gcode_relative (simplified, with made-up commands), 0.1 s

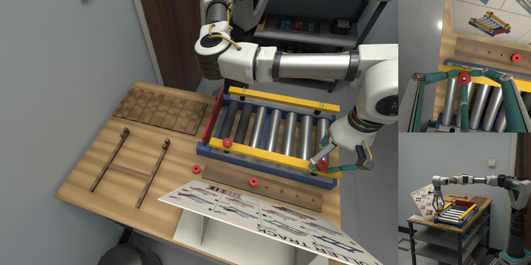R 675 -413 115, 0 0 -100, -98 -19 0, 31, tips 0 -23 199, 18 11 200, -19 11 199. Base. Camera 669 -819 683, -47 33 -82, 65 75 -7

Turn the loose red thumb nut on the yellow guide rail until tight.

G91 G1 X0.0 Y0.5 Z0.3 A0.0 B0.1 C-7.1 S24.0
M100 (thumb) 0.0 1.7 0.0
M100 (middle) 1.7 -0.7 0.0
